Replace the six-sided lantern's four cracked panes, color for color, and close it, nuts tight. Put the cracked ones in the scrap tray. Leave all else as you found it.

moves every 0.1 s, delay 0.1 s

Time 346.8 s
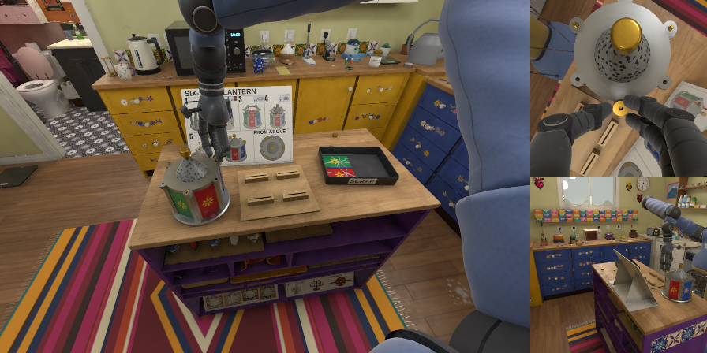C543 R462589377491599493442501581020t500478676i515517677m485523678e576482365

R514484508500496500500m500506500e512493494
R531494518500492499500t500495500i500508501m500503500e524498494
R545502525501490499500e530498492
R550506528501488499500e528488485
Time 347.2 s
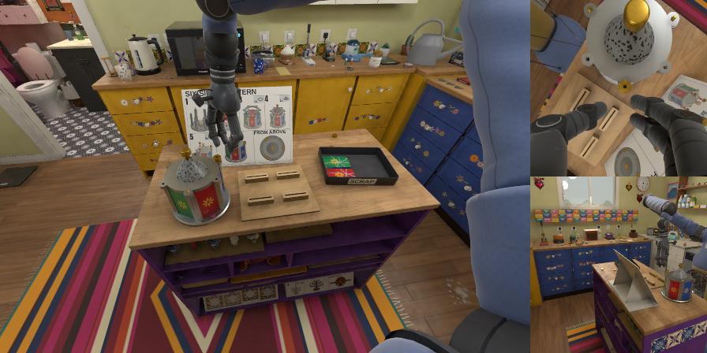C543 R474586385493599492433501575034t500471676i515527678m485528678e585480361

R552507529501487498500e526487484
R552507529502487498500e527497489
R552508529502488498500e527503492
R553508530502488498500e526504493
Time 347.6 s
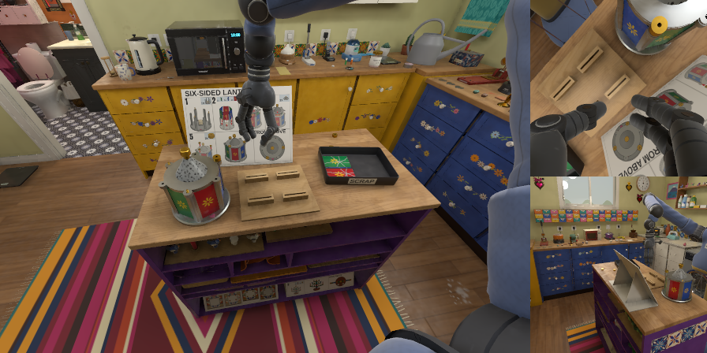C543 R498589398496600492420501560035t500471676i515528678m485528678e598477355

R552507529502487498500e524504493
R552507529502487498500e521503493
R552508530502488498500e523510496
R552508529502488499500
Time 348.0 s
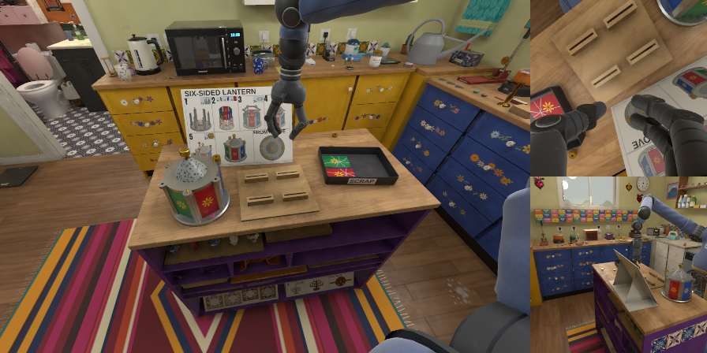C543 R522593412498600494410501543035t500471676i515528678m485528678e609479352

R553511529502488499500
R551513529502488498500e515509497
R550517528503488498500e512509499
R548521528503488498500e513512500
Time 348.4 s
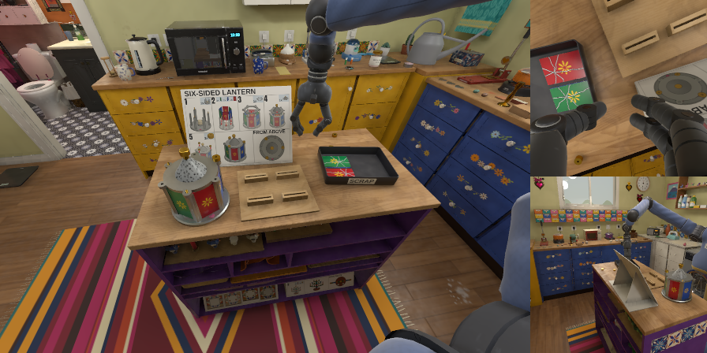C543 R545600425499600495403501525035t500471676i515528678m485528678e617483350

R548525527503488499500e517524504
R547527527502489499500e519531506
R544527525502490499500e514527506
R537525521502491499500e511525506
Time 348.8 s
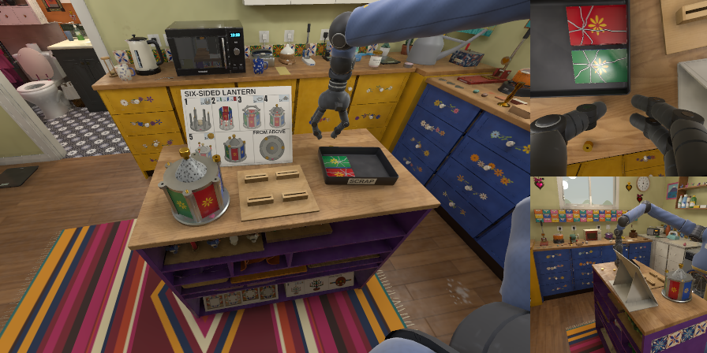C543 R566613438500600497400500508035t500471676i515528678m485528678e624494351

R525521514502493499500e508522505
R514517507502497499500e507521505
R505509503502499499500e504516505
hold
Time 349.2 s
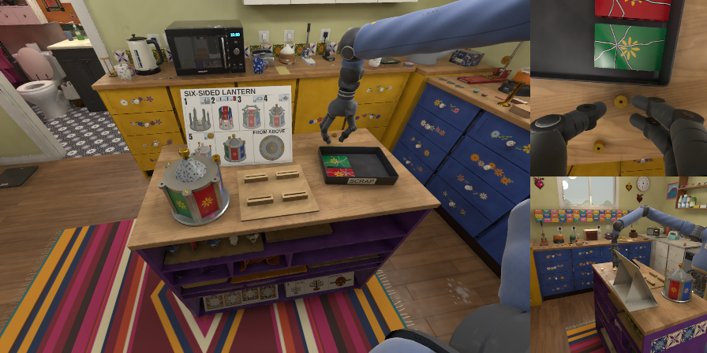C543 R574621442501600499400501501035t500471676i515528678m485528678e628501352

hold
R498504498t500502500i500498500m500498500
R498510499i500498499m500497499
R499515499t500507498i500494498m500494498
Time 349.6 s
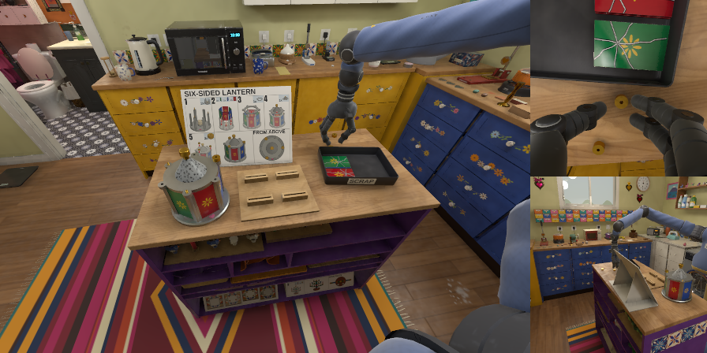C543 R574623442501600499400501501032t500472676i515526678m485527678e628503353

R498516499t500502500i500498500m500498500
R498514499t500505498i500496499m500496499
R498511499t500498501i500502501m500502501e501515505
R499505499
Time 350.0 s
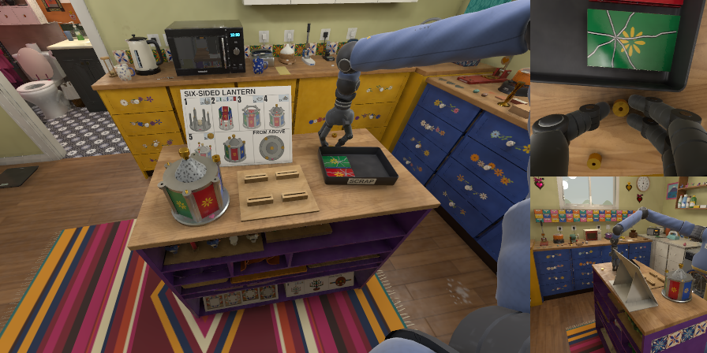C543 R574630442501600499400501501024t500476675i515523677m485523677e628507355

hold
Rt500498501
Ri500503501m500503501
Rt500503501i500498501m500498501
Rt500504501i500496501m500496501
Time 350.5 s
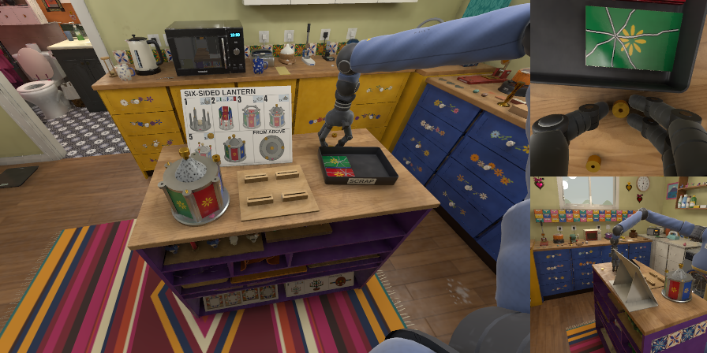C543 R574630443501600500400501501027t500474677i515524678m485524678e629508355

Rt500505500
Rt500506500i500494500m500494500
Rt500507497i500495498m500495498
R500501498t500517493i500486495m500486495
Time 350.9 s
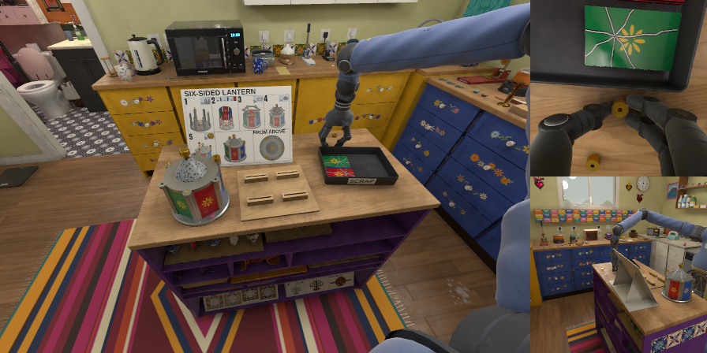C543 R574630443501600500400501501016t500481677i515519678m485518678e629508355

R499499498t500519491i500485494m500485494
R499492498t500511496i500490497m500492497
R499482498
R497470497500497500500
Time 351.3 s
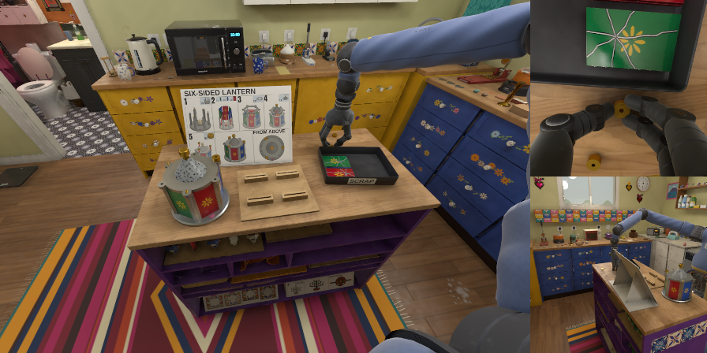C543 R574627442501600499400501501011t500483675i515518677m485516677e629506354

R491462493500491500500m500493498
R475464481500475500500e495478494
R460471469500458501500t500510497i500491497e492475494
R452477463500449501500e489476495
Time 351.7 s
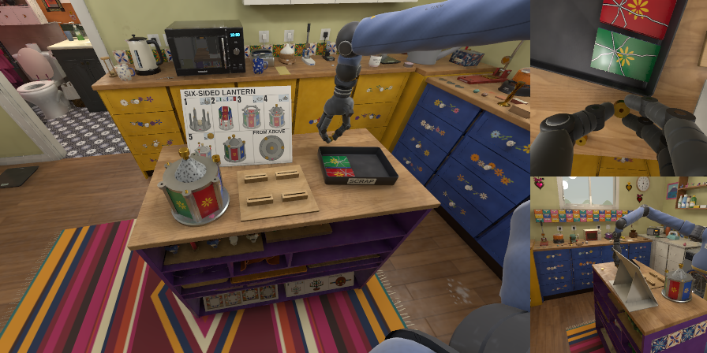C543 R563613435500600500407500464011t500483676i515518677m485516677e628496350

R451481461499446501500t500509497i500492498m500494498e486478497
R451483461498446500500t500508497i500493498e482478500
R451483462498446501500t500506497i500494498m500495498e479478501
R450482462498446501500t500505498i500495498m500496499e476476500
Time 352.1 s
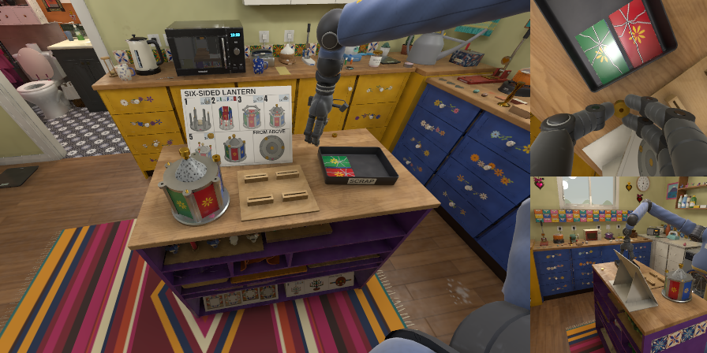C543 R542605418500600499464499407012t500483676i515518678m485516677e621485349

R451482461498446500500t500504498m500497499
R450482460498445500500e477489506
R450482461498446500500e476492507
R450482462497446500500t500506498e467482504
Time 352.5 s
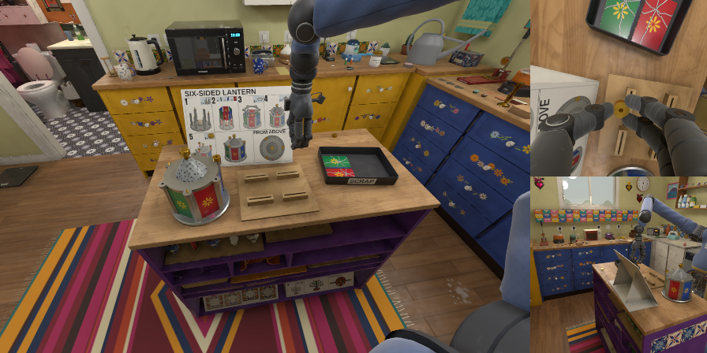C543 R521598401502600497546497411012t500482676i515518678m485516677e609476350

R450482461498446499500t500507498i500494498m500496498e461475501
R449482460498446499500m500495498e459474498
R450482460498446499500e458474495
R450482461499446499500e458474492
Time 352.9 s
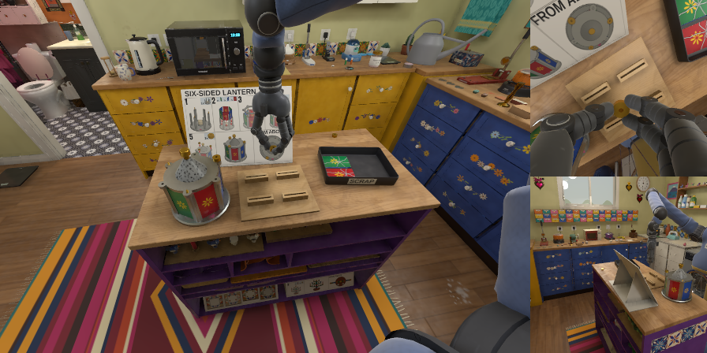C543 R499590384506600498597493475012t500482676i515518678m485516677e590463348

R451482461499447499500e458474490
R450482461499446499500e458475488
R451482461500446499500t500505498i500495498m500497499e460476485
R451482461500446499500e463478483
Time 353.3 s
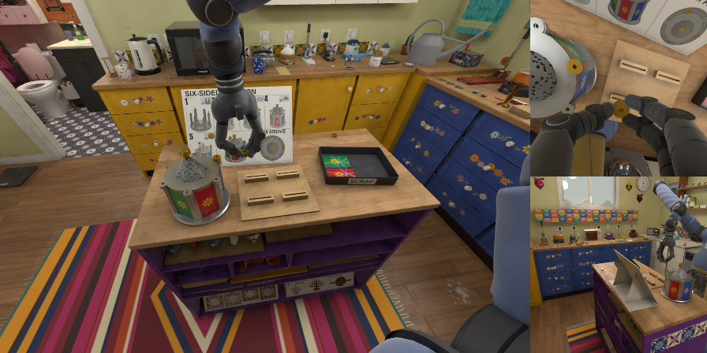C543 R478583367508600505583491555012t500482676i515518678m485516677e570451342

R451482461500446500500e465479482
R450482461500446500500e468480481
R452485461501448500500e470484482
R457498466501453500500e471488484
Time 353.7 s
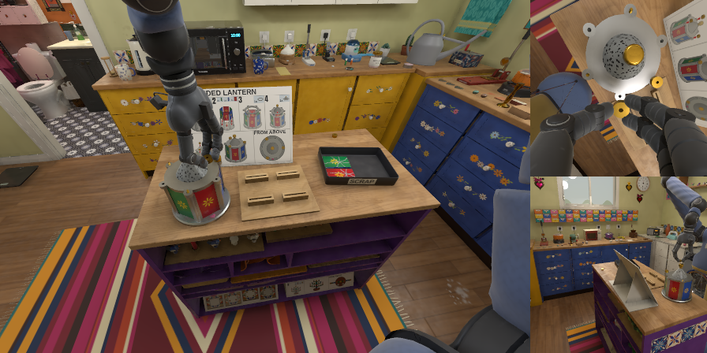C543 R457576350503599511515489598012t500482676i515518677m485516677e554441332

R464511472500461501500e471494490
R479520484500478501500
R493525495
R499524500
